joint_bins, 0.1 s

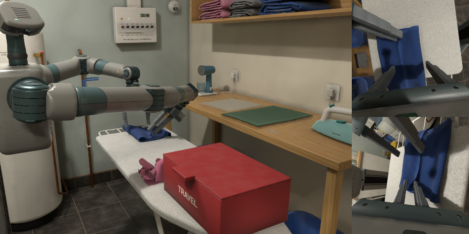R joints 84 -6 -91 34 -53 108 -39, 598 90 919, -68 23 -70, 72 -1 -70, 22. L joints 98 49 -100 112 -81 73 -29, 566 206 928, 0 -21 -98, -100 1 -1, 108. Torso joints 661. Base. Camera 38 -1261 1369, 44 86 -25, 89 -46 -2

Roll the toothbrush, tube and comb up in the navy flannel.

130 130 128 132 128 126 129 47 128 128 128 128 128 128 128 214 128 128 128 128
